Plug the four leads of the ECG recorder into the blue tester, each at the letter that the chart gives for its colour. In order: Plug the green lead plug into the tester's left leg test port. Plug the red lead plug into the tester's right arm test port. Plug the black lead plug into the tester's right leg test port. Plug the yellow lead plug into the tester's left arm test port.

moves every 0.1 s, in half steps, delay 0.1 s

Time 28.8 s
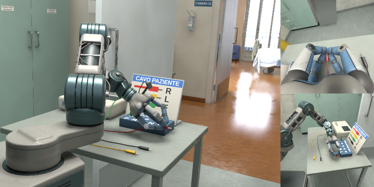C512 R526596559581554477441577474012t500487656i511500655m500518657r482500657e458515533

R465498540546502480500
R466504544542500483500
R474514545533500489500
R483522543521500494500
R494524527509500497500
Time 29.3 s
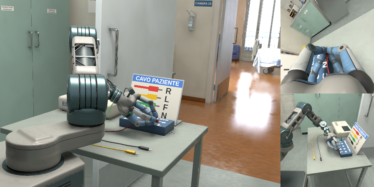C512 R517597571589546495454589506012t500487656i511500655m500518657r482500657e450521536

R499520510
R501518502
R503518503
R503518505
R503522505
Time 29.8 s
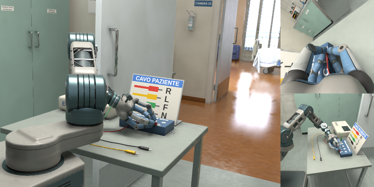C512 R517601574589545496456589510009t500487656i511500655m500515656r481500657e450525539

R503526505
R505526506
R505524506
R505520506
hold
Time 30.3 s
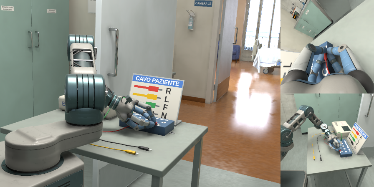C512 R517603574590544496456589511005t500487656i511500655m500511654r477500658e449526539

hold
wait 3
R501510502t500503498i495500497m500497499r515500494
R500498500498498506500t500510494i484500490m500487492r526500486
R493476502505498506500t500517489i474500481m500476484r537500477
R486454506517498505500t500511493i480500487m500482488r531500482
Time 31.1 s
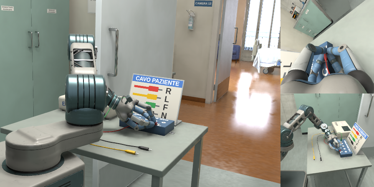C512 R517602574589546497455589511002t500490654i510500654m500511654r478500658e450523537

R485454510535500510500t500504498i490500494m500491495r522500489
R486466513548500514500t500497501i499500499m500500499r513500494
R487478515553502520500t500494503i504500502m500505502r507500497
R487484517553502524500i504500501
R489486517553504526500e531464438
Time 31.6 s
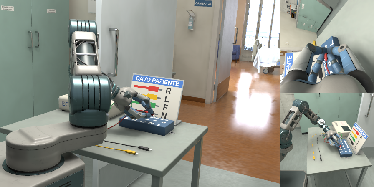C512 R512593579582554516444572542010t500486655i512500655m500515655r478500658e454509523

R489488517550506529500t500507496i489500493m500487493r520500490e532468441
R489490517546508534500t500516490i476500484m500473483r531500481e535470444
R488492519545508538500t500519488i472500480m500467478r536500476e537472446
R489494517543510540500t500511493i483500489m500475485r528500483e536474448
R488496519538512542500t500505497i492500495m500483491r520500489e537480453
